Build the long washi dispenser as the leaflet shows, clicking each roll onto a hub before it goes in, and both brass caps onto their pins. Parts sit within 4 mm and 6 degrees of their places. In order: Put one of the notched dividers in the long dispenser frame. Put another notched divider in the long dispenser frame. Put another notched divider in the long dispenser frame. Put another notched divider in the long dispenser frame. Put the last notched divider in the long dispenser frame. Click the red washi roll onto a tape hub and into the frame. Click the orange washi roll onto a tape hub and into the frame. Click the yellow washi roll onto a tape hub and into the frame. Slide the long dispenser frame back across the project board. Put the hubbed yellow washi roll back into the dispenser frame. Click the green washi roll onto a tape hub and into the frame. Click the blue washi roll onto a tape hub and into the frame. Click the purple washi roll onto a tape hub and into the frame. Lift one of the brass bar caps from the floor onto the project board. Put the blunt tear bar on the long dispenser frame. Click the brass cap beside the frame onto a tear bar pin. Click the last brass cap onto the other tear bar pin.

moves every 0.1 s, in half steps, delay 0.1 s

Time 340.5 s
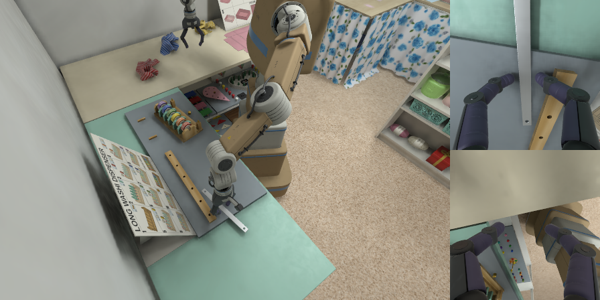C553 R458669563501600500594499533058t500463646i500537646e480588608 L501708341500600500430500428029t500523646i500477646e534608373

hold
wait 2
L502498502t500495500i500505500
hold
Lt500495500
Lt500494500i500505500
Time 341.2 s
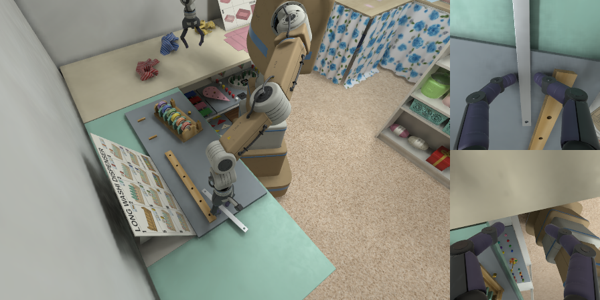C553 R458669563501600500594499533058t500463646i500537646e480588608 L500708341500600499430500428023t500520647i500481647e534608373

Lt500494499i500505500
Lt500493499i500505500
Lt500493499i500505500
Lt500494500i500499500
Lt500499500i500501500
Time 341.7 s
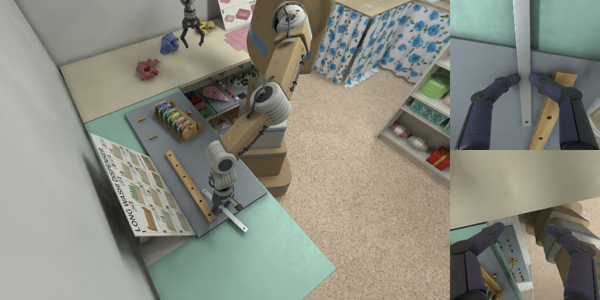C553 R458669563501600500594499533058t500463646i500537646e480588608 L500708341500600499430500428011t500513647i500485647e534608373

Lt500495497i500509496
Li500510496
Lt500495498i500509497
L502498504t500496499i500507498
Lt500497499i500508497
Lt500496499i500509497
Lt500495498i500510496
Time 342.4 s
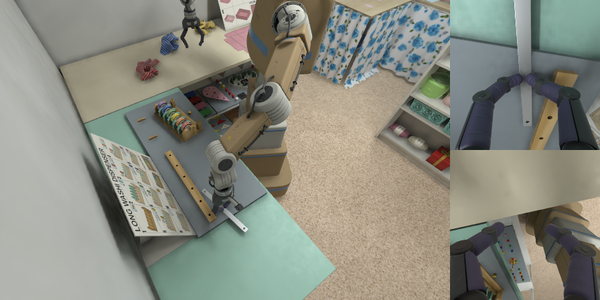C553 R458669563501600500594499533058t500463646i500537646e480588608 L501708341500600500430500428002t500509644i500490645e534608373

L502492504t500494498i500511496
L502488504t500493497i500513494
L502482502
L502478504t500491496i500514493
L501472506t500490495i500515492
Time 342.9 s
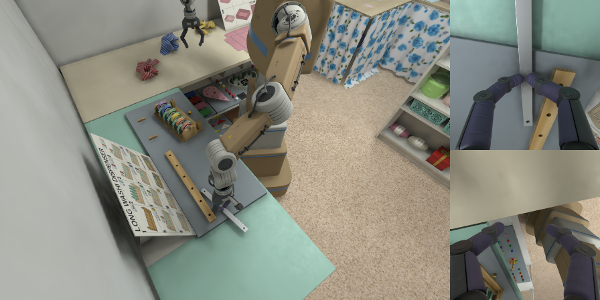C553 R458669563501600500594499533058t500463646i500537646e480588608 L501706341500600500430500428002t500510645i500491645e535607373

L499466512t500489495i500516492
L491458527t500488494i500517491
L485452546
L474452572
L465456593500502500500
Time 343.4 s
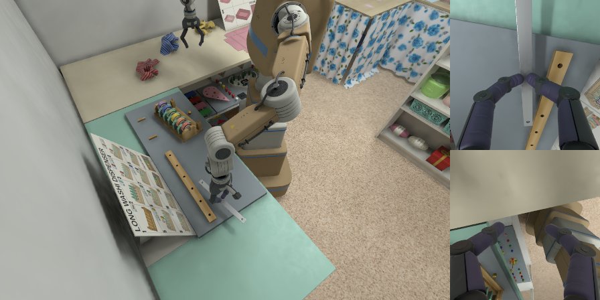C553 R458669563501600500594499533058t500463646i500537646e480588608 L497695350500600499430499428002t500510645i500491645e541600370

L457462610
L456466616
L454468620
L452470623502502500500e442492517
L452474623e426482525
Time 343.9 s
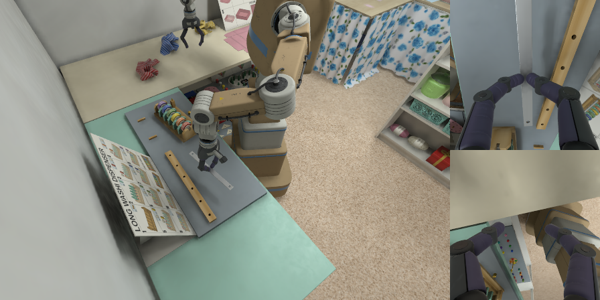C553 R458669563501600500594499533058t500463646i500537646e480588608 L486688377499600499430499429002t500510645i500491645e537599371

L452474621e416476534
L453476625e411468543
L454478622e406460554
L452476621e405460566
Re500496496 L452476621502502500500e411464577
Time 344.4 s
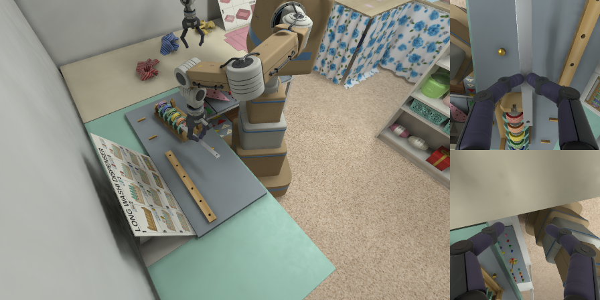C553 R457669563501600500594499533058t500463646i500537646e480588608 L474682409500600499429499429002t500510645i500491645e516592380

L454482622e416478587
L454484620e425492592
L452486623e430496601
L454494622e437490608
L457502612500502500500e447498609
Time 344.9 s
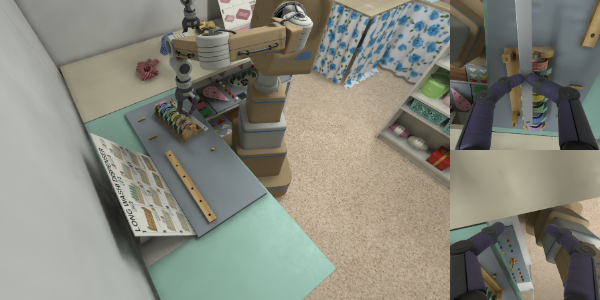C553 R457669563501600500594499533058t500463646i500537646e480587608 L461679441500600499429500430002t500510645i500491645e495586403

L460512604e459516610
L471530578e474532588
L480544553e484538566
L489542527e493532543
L499534508
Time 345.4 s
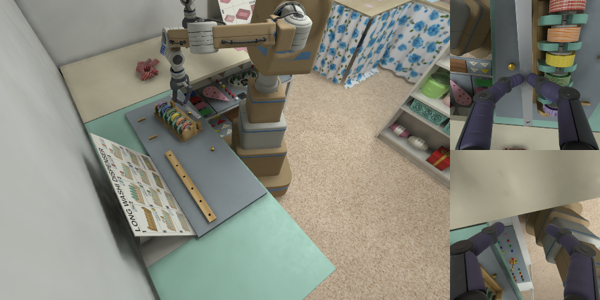C553 R457670563501600500594500533058t500463646i500537646e480587608 L452686463501600499428500431002t500510645i500491645e486590429

L502520500
hold
hold
hold
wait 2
L505496495
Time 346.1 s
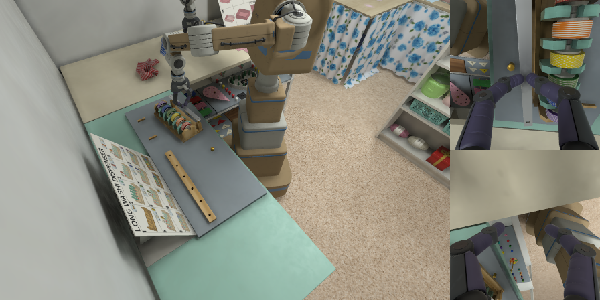C553 R458669563501600500594499533058t500463646i500537646e480587608 L452690464500600499428500431002t500510645i500491645e486594431

L505496493
hold
hold
L504500500500500502500
L504502500498502502500
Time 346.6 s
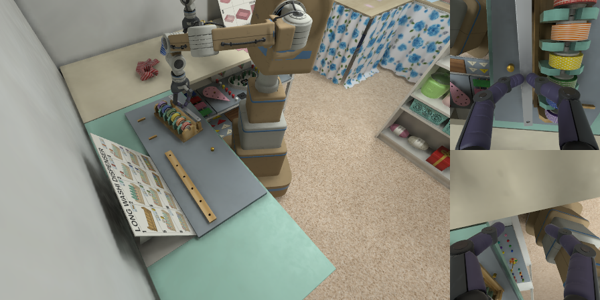C553 R457669563501600500594499533058t500463646i500537646e480587608 L452690463500600499428500431002t500510645i500491645e486594430

L504502500498502502500
L504500500
L504502500
L504504498
L502504498
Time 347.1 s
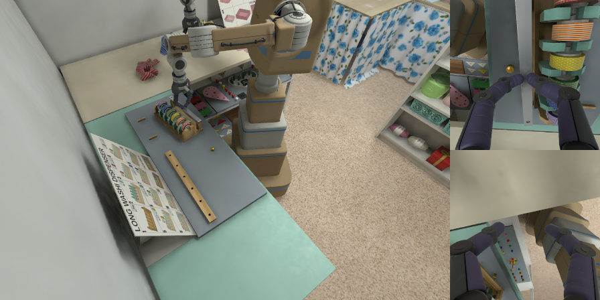C553 R458669563501600500594499533058t500463646i500537646e480587608 L452692463499600498427498431002t500510645i500491645e486594430

L502504500
L504508500
L504510500
L502510498
L502510498
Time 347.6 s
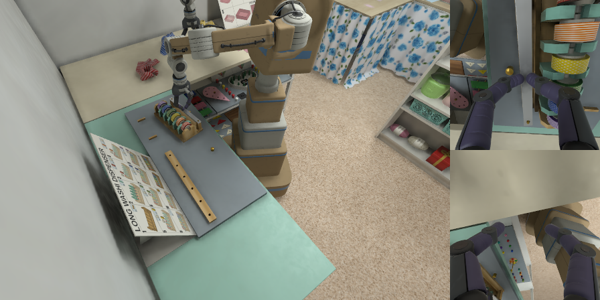C553 R457669563501600500594499533058t500463646i500537646e480587608 L452694463499600499427498431002t500510645i500491645e486596431

L504506498
L504502498
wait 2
L504502500t500490495i500516492
Lt500497498i500507497
Lt500506501i500496501
Lt500509501i500491501
Lt500509502i500489502
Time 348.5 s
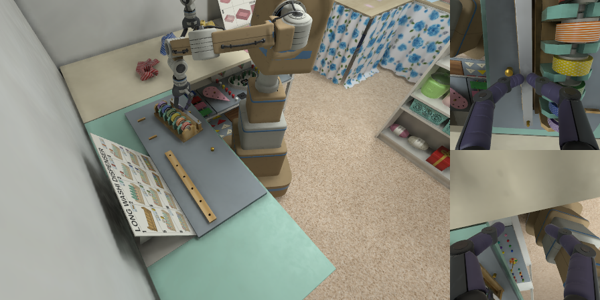C553 R458669563501600500594499533058t500463646i500537646e480587608 L452695463499600498427498431003t500511644i500491645e486597431

Lt500510502
Lt500506502i500497501
Lt500501500
Lt500498500i500501500
hold
Lt500498500
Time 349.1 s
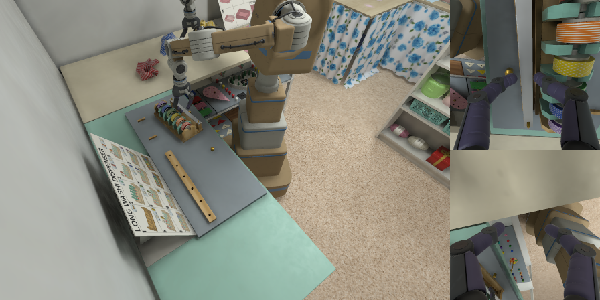C553 R457669563501600500594499533058t500463646i500537646e480587608 L452696463499600498427498431020t500519646i500482647e486597431

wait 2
L504484498500502500500t500505500i500495500
L504472500500508500500
L504472502500524500500
L507482505500542498500
L507484507500556498500
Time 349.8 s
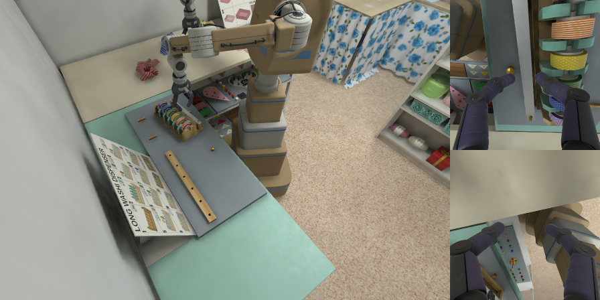C553 R458669563501600500594499533058t500463646i500537646e480587608 L453692463499600499422498437029t500523646i500478647e486595431

L507486511500566498500
L508486513500570500500
L510488515500570500500
L510488513500570500500
L510492513500570498500
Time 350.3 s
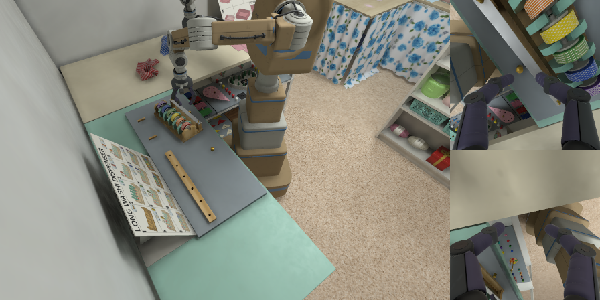C553 R457669563501600500594499533058t500463646i500537646e480587608 L454689466499600499400499490030t500523646i500477647e486589433

L509496511500570498500
L509504511502570500500
L507518511502564500500
L505532507500556500500e498530516
L504538503500536500500e497544510
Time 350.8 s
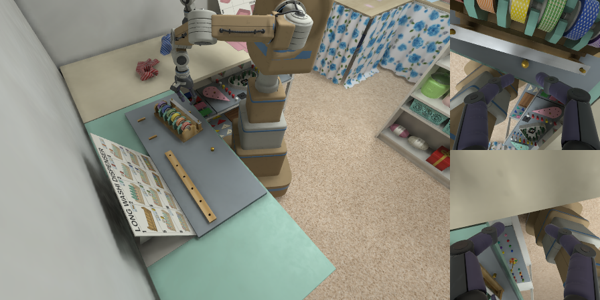C553 R458669563501600500594499533058t500463646i500537646e480587608 L456690470499600500414500551030t500523646i500477647e485587437

L504538502500518500500
L504522498
hold
hold
hold
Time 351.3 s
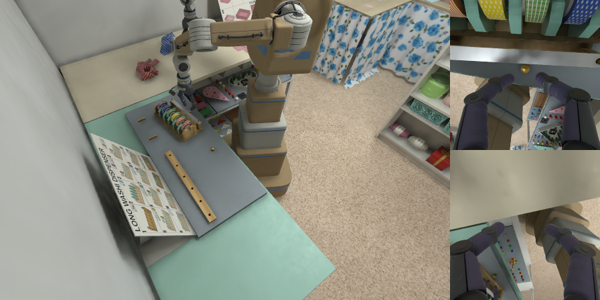C553 R457669563501600500594500533058t500463646i500537646e480587608 L456698471500600499424500565030t500523646i500477647e485594438

L502504500
L502514500502500500500
L502522500
L504526498
L504526498
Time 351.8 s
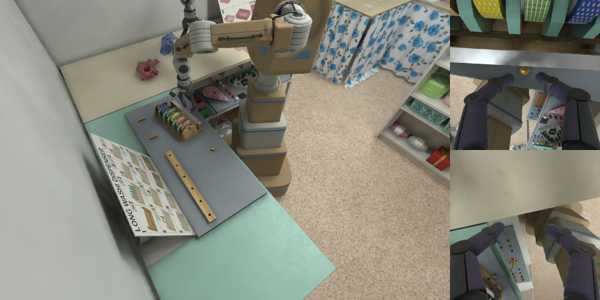C553 R457669563501600500594499533058t500463646i500537646e480587608 L456701471500600500424500565030t500523646i500477647e485596439

L504526500
L502520500e503528508
L504512498e502526502
L502504498
L504500498
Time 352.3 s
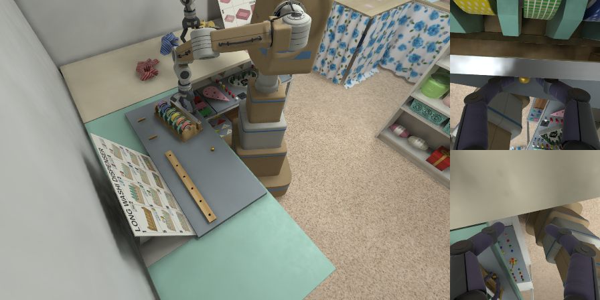C553 R457669563501600500594499533058t500463646i500537646e480587608 L456707471500600500424500565030t500523646i500477647e486602440

hold
Lt500494500i500506500
hold
Lt500494500i500506500
Lt500494500i500506500
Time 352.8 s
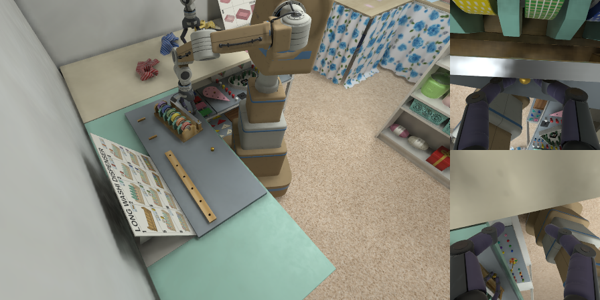C553 R457669563501600500594500533058t500463646i500537646e480587608 L456708471500600500424500565022t500519646i500481647e486603440

Lt500494500i500506500
Lt500494500i500506500
Lt500497498i500504498
Lt500494496i500510495
Lt500490495i500516492
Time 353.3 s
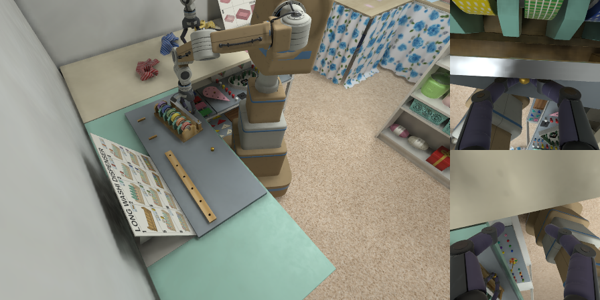C553 R458669563501600500594499533058t500463646i500537646e480587608 L456708471500600500424500565012t500514647i500485648e486603440

Lt500489496i500517493
Lt500489496
Li500515494
hold
hold
